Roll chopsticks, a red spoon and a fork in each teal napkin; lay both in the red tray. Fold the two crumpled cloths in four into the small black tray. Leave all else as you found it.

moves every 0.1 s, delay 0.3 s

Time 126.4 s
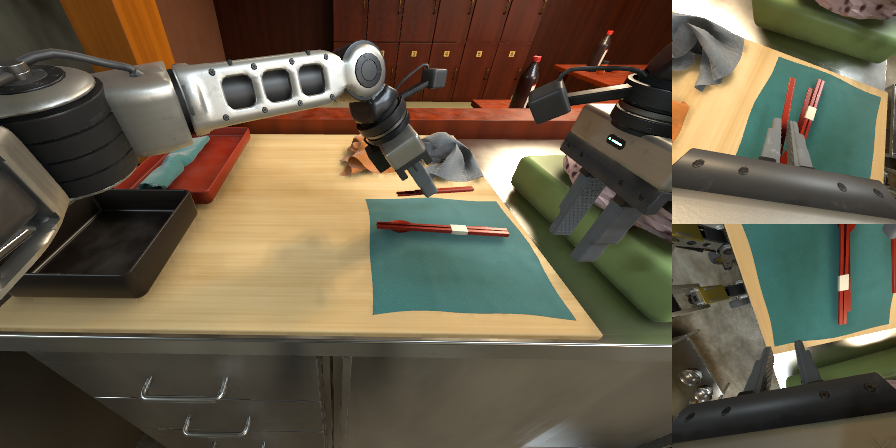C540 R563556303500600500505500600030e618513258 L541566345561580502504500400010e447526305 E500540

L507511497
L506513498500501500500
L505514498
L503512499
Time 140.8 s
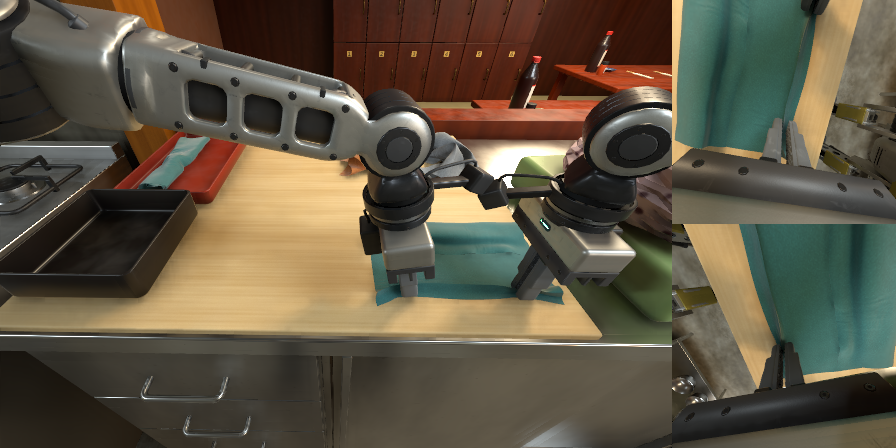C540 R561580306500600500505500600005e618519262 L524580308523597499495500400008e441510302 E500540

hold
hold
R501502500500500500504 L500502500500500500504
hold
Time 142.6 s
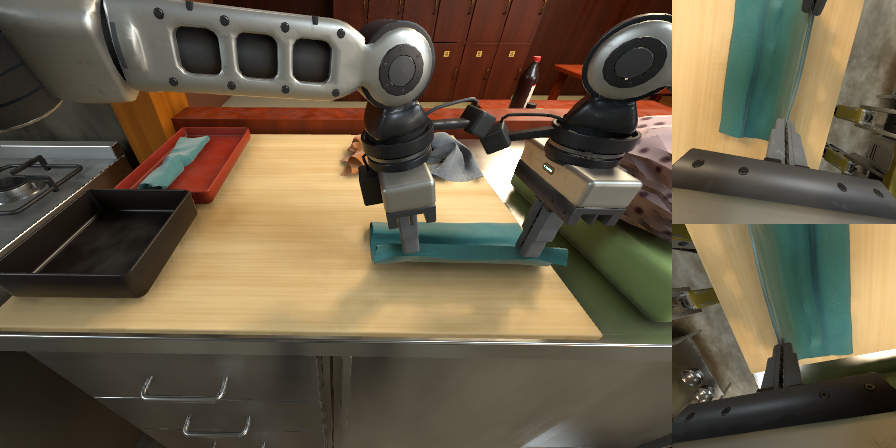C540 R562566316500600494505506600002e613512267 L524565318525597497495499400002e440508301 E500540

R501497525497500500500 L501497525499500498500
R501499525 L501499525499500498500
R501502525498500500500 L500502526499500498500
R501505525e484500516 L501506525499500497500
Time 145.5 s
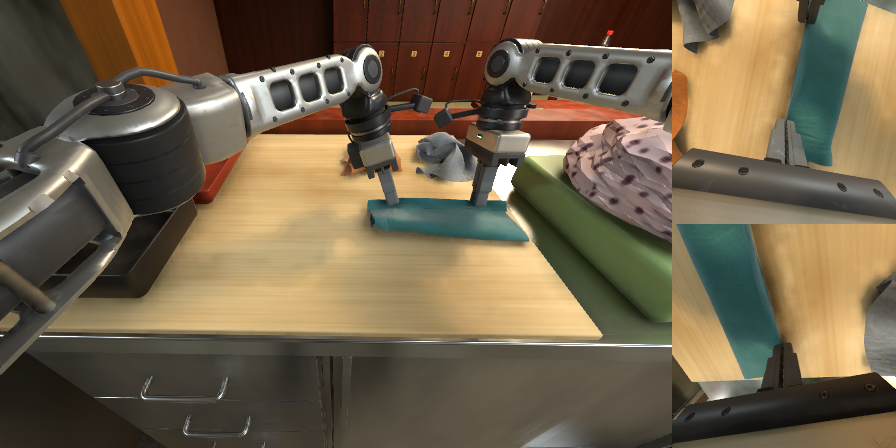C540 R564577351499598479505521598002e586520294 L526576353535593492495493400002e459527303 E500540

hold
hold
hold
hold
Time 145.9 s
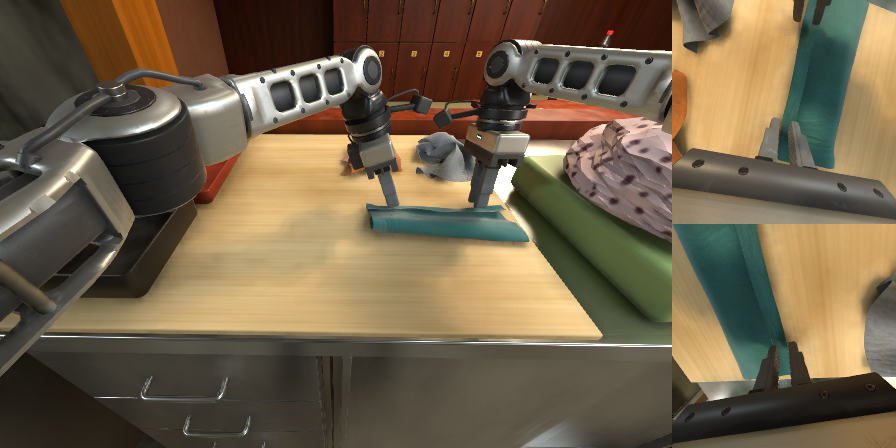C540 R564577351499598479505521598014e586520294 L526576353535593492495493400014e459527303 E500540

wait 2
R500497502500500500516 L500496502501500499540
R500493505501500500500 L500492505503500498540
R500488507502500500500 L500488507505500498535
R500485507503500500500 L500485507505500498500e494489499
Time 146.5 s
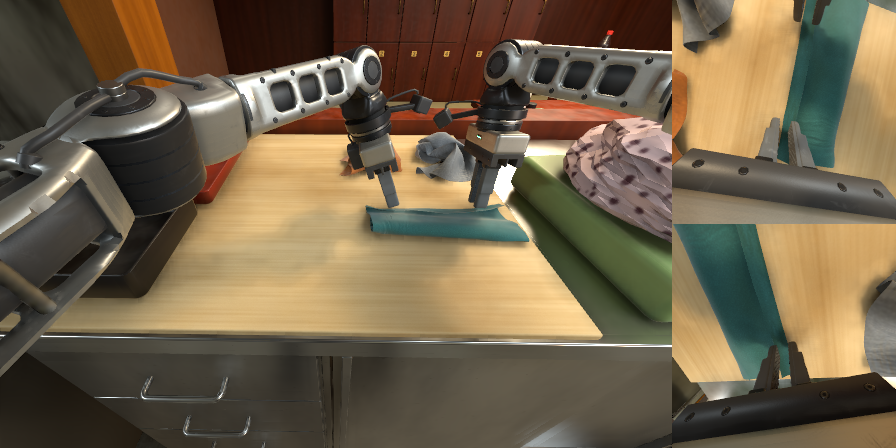C540 R564577351499598479505521598014e586519294 L526576353535593492495493400014e459527303 E500540

R502481504504500500500 L504482502503500496500e493488499
R504478500505500500500 L508481495501500495500
R506475497507500499500 L514482486500500494500
R507475495508500499500e517482485 L518484481500500494500
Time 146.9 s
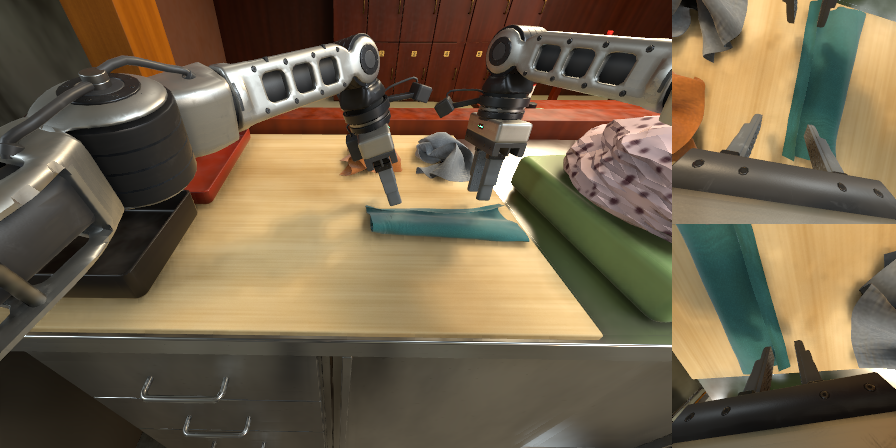C540 R564572354499598482505518598030e585517294 L526571356538592498495500400060e457523303 E500540

R507479494507500500500 L518490478500500494500
R506484493505500500500 L516497477499500495500
R505487493504500500500 L514502477499500495500
R504488493503500500500 L513503477500500496500
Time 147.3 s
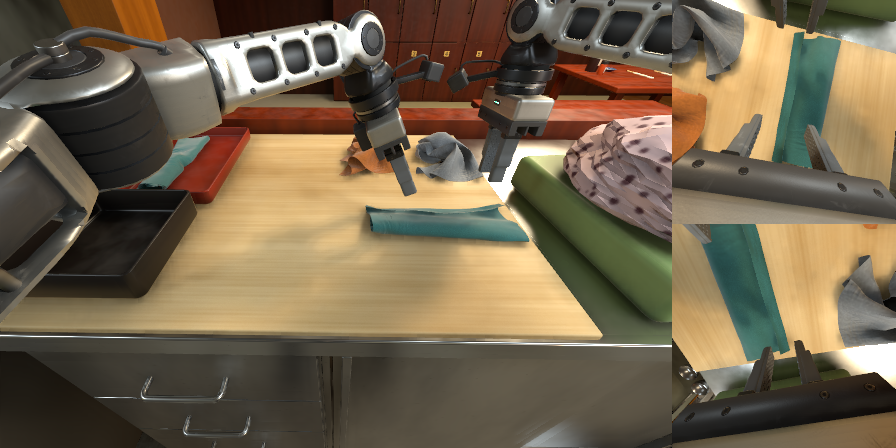C540 R566561353500600493505507600030e592510288 L532564350546589498495501400060e452520304 E500540

R504491494503500500500 L510502481500500497500
R503495496 L507502487e496497499
R501498498 L503502494e498497499
Le500499500
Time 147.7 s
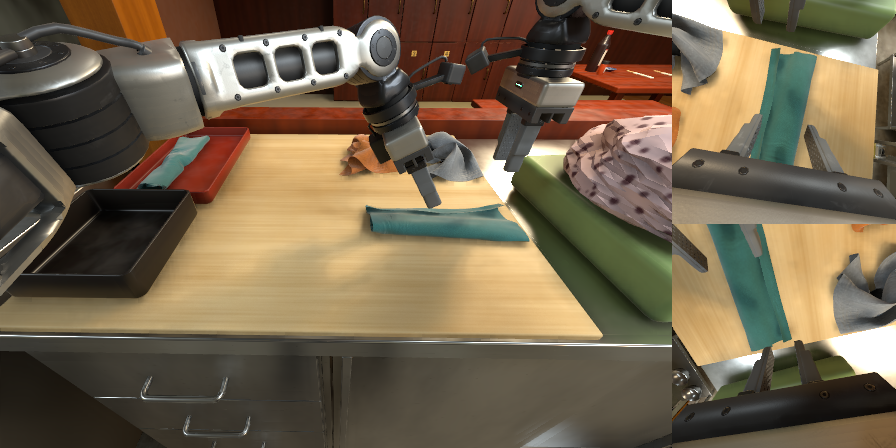C540 R568555349500600499505501600030e597508283 L538564339552586498495500400060e447520304 E500540

hold
hold
L503505499500501499500
L506511498500502499500
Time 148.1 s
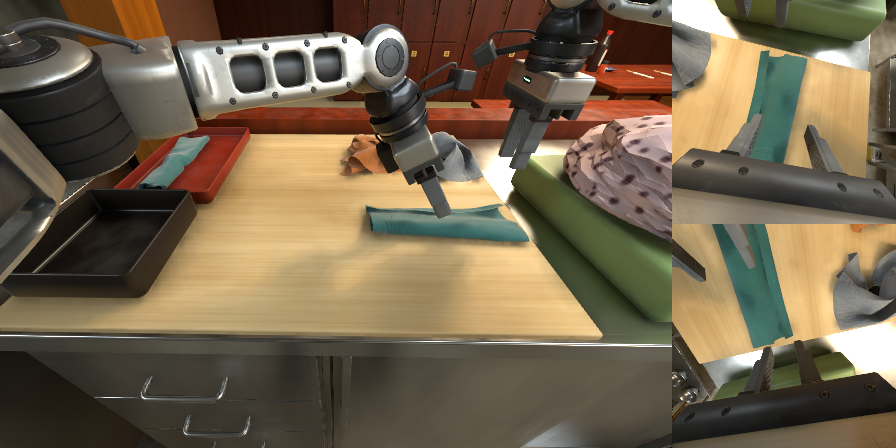C540 R569555349500600500505500600030e597508283 L539565337552585497495500400060e447520304 E500540

R500500500 L508516498500502500500
L507518499500502500500
L506517499
L503515500500501500500
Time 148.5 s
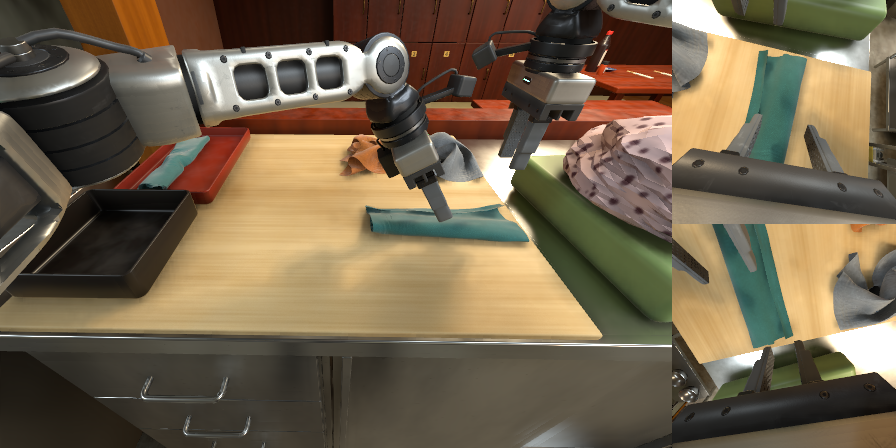C540 R569555349500600500505500600030e597508283 L541568337553585496493500400060e448522304 E500540

L502514500
L501513500
L501510499e501501500
L501506499
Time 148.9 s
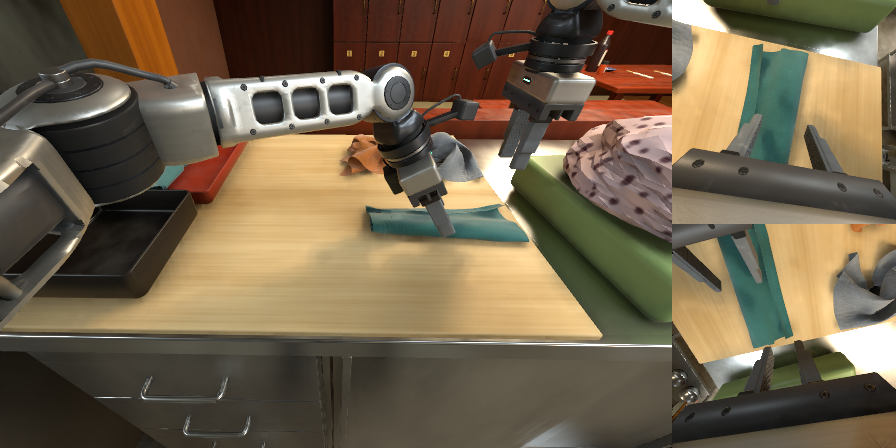C540 R569555349500600500505500600030e597508283 L543575336553585495491500400060e450527305 E500540

L501502500
hold
hold
hold
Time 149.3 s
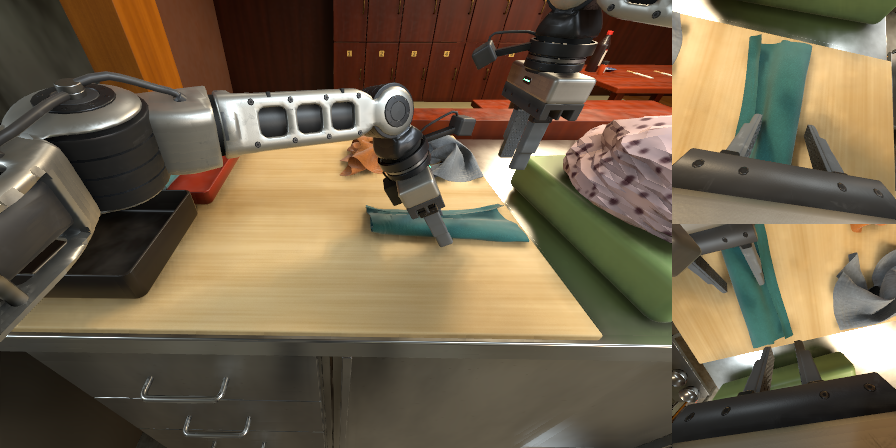C540 R569555349500600500505500600030e597508283 L543578336553585495491500400060e451527305 E500540

L500500500500500500496
hold
L500500500500500500496
hold
L500500500500500500496
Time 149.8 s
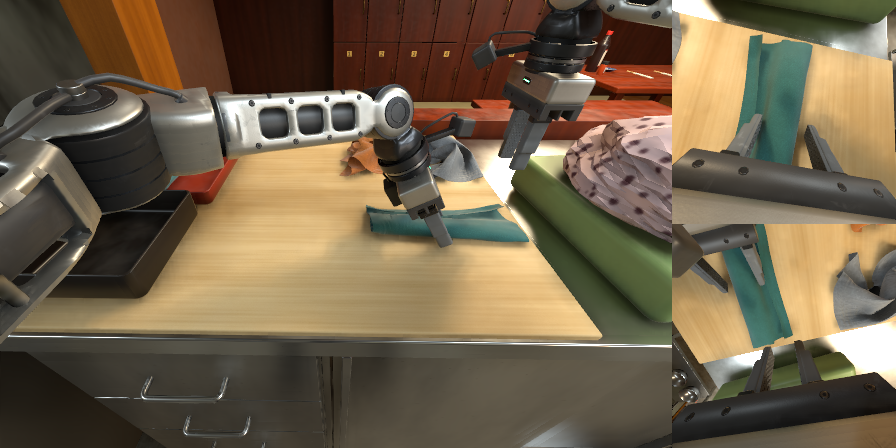C540 R569555349500600500505500600030e597508283 L543579336553585495491500400056e451527305 E500540

hold
L500500500500500500496
hold
L499500500500500500496
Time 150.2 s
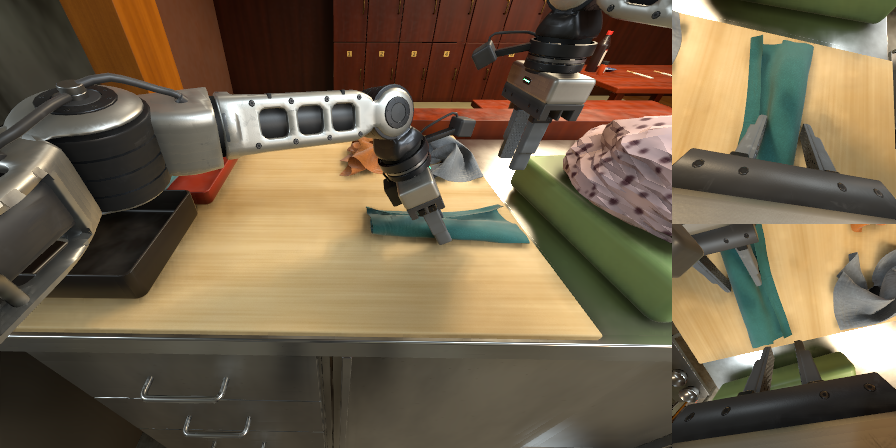C540 R569555349500600500505500600030e597508283 L543579336553585495491500400048e451527305 E500540

hold
L500500500500500500496
hold
L500500500500500500496
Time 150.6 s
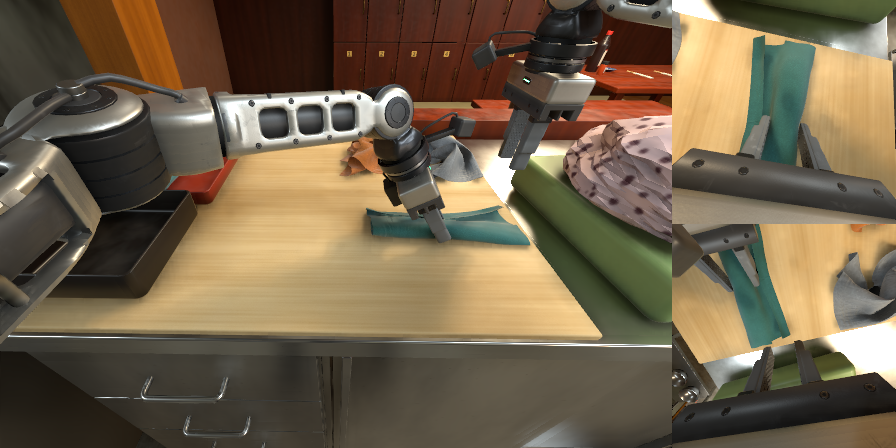C540 R569555349500600500505500600030e597508283 L543579336553585495491500400040e450527305 E500540

hold
L500501500500500500496
hold
hold
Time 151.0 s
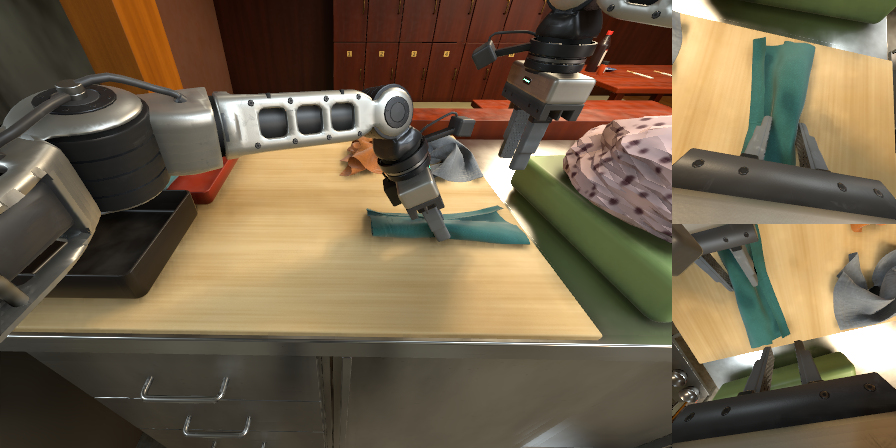C540 R569555349500600500505500600030e597508283 L543578336553585495491500400034e450527305 E500540

hold
hold
hold
L499498502
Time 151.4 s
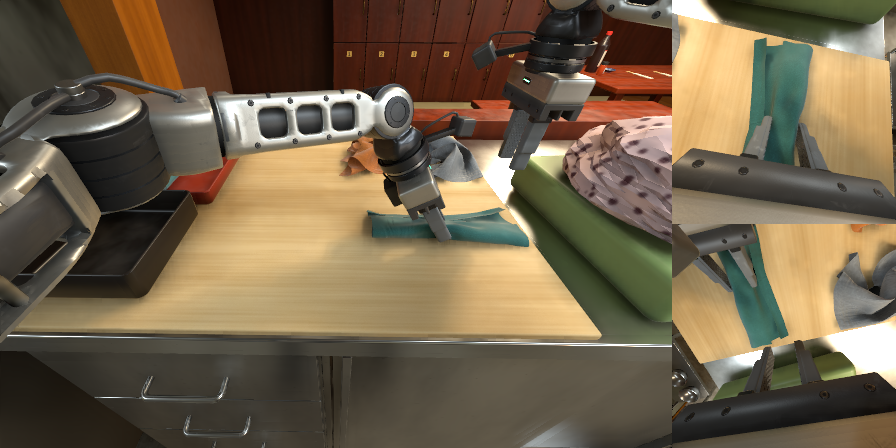C540 R569555349500600500505500600030e597508283 L543578336553584495490500400034e451527305 E500540

L499494502
L498489503
L498486504
L498481502
L497480501
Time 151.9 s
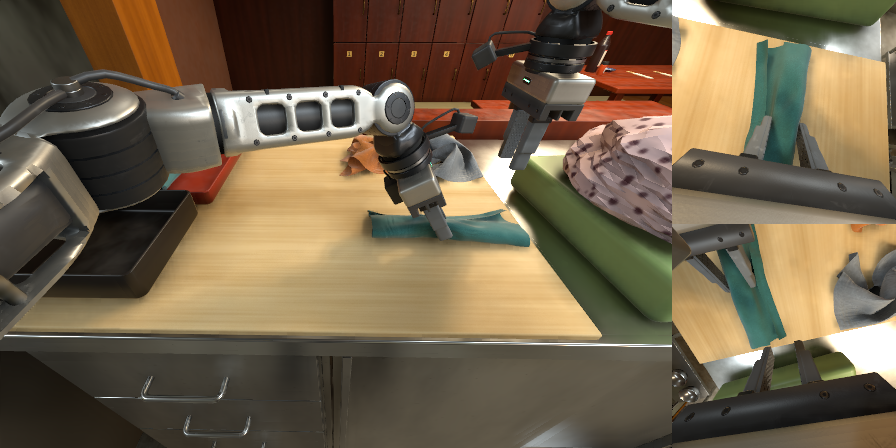C540 R569555349500600500505500600030e597508283 L543576336553585495491500400034e450526305 E500540

L494481501500498500500
L490482503500496500500
L484481504500493500500e484485498
L480481505500492500500e481483497
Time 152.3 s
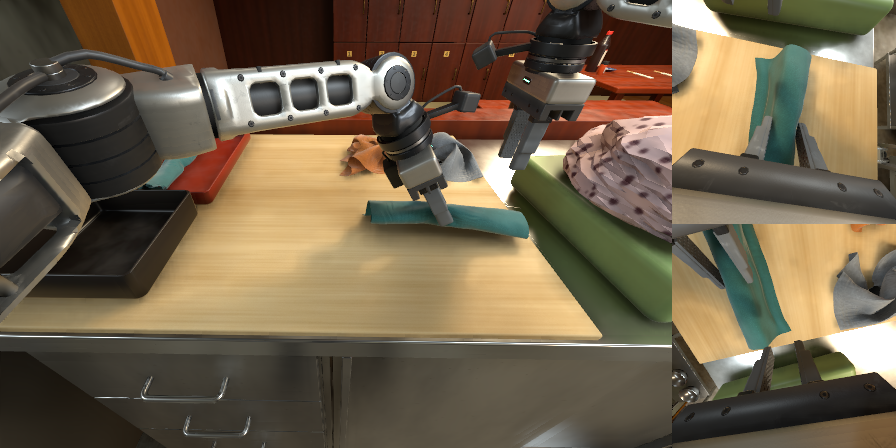C540 R569555349500600500505500600030e597508283 L541568337553585496492500400034e449522304 E500540

L478482506500491500500
L479484506500491500500
L484488505500492500500
L489492503499495500500
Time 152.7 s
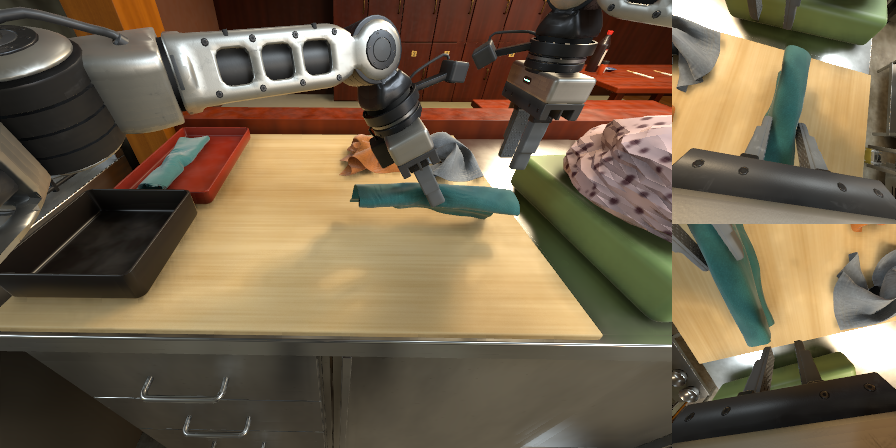C540 R569554349500600500505500600030e597508283 L534559339553585502504500400034e441516303 E500540

L495496502
L498499501500499500500
hold
hold
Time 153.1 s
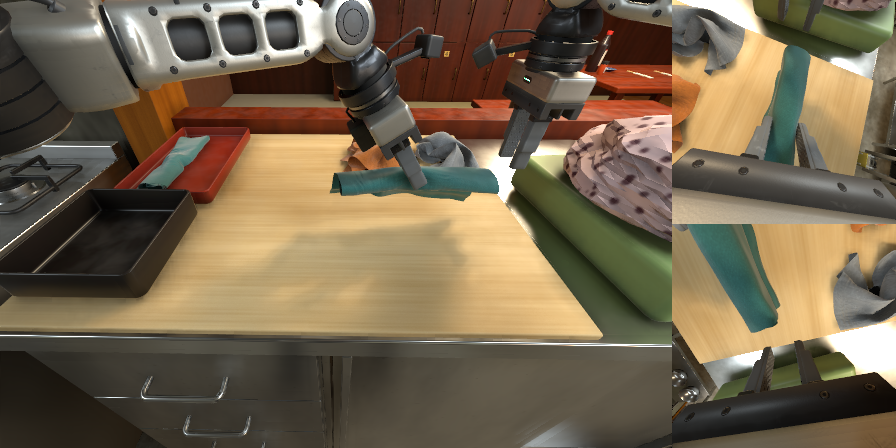C540 R569554349500600500505500600030e597508283 L528555341553585506512500401034e436513303 E500540

hold
hold
hold
hold
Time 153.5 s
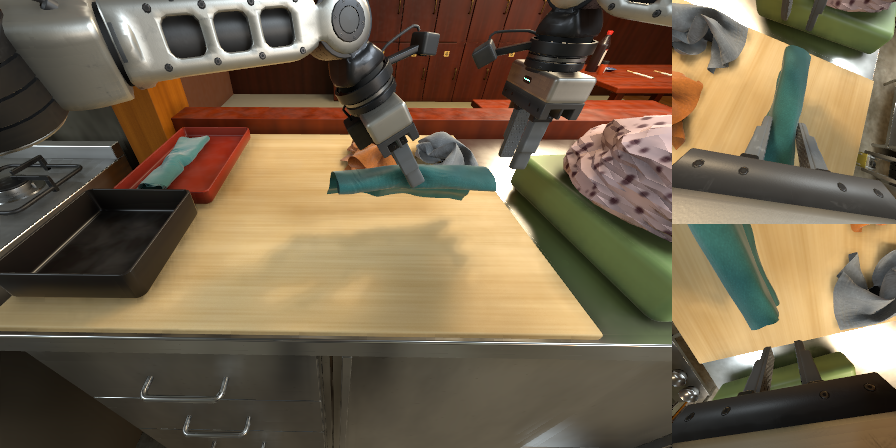C540 R569554349500600500505500600030e597508283 L528556341553585507512500401034e436513302 E500540

hold
hold
hold
hold
